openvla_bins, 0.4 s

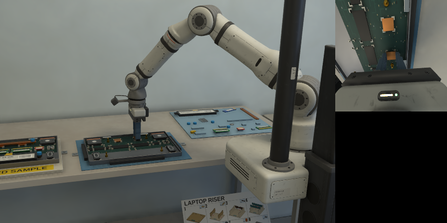R -124 94 1636, -2 95 30, -28 -29 92, 25. Base. Camera 1430, 1 -95 -30

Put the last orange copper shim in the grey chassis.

129 130 129 128 128 128 44 128 128 128
